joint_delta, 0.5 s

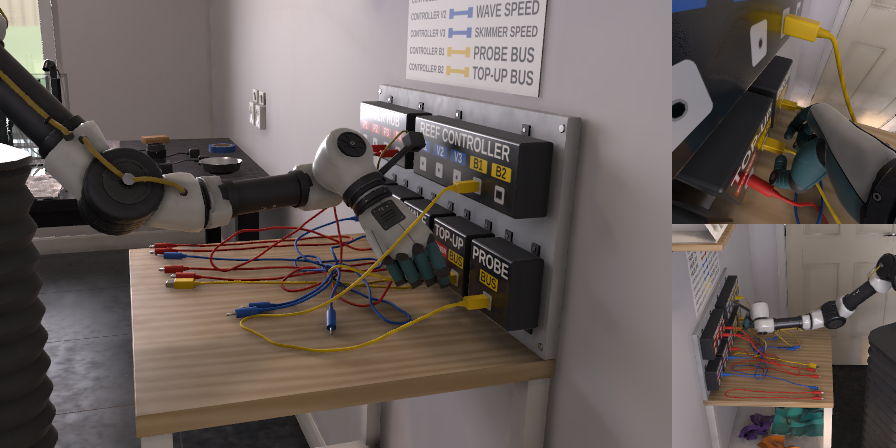R joints 27 32 64 -18 -80 119, 482 -635 50, 40 -27 -88, -50 -87 3, 15, tips 17 25 106, 18 67 108, 6 44 73, -10 41 63, -22 40 57. Torso joints 365. Base. Camera -251 -1156 373, 69 68 -26, 70 -71 1

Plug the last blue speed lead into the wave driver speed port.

R366508769520313540497t500503501i500500500m500500502r500499503l500500502 B500500500
